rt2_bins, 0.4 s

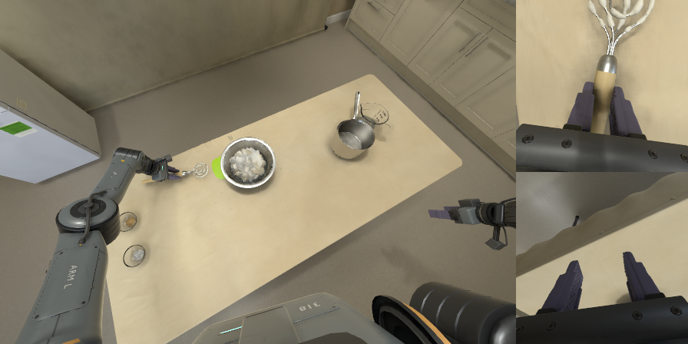R 142 -710 954, 20 -1 -98, 4 100 0, 55. L 609 319 795, 5 -34 -94, -100 0 -5, 24. Base. Camera 214 -14 1615, 35 -9 -93, -24 -97 0

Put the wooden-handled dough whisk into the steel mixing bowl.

0 128 128 128 128 128 128 106 126 115 190 130 128 127 255 128 128 128
